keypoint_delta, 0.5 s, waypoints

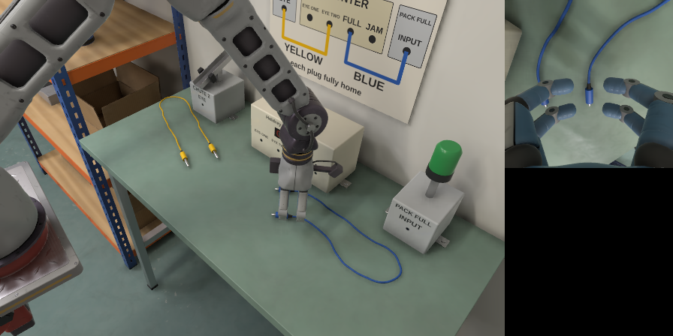R 83 654 581, 0 100 0, -14 0 -99, 34, tips 18 -25 130, 18 25 130, -18 25 130, -18 -25 130. Camera 693, -1 68 74, 100 1 0

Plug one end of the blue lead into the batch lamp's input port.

R499520502499501492502501507t500505499i500495498m500495498r500505498
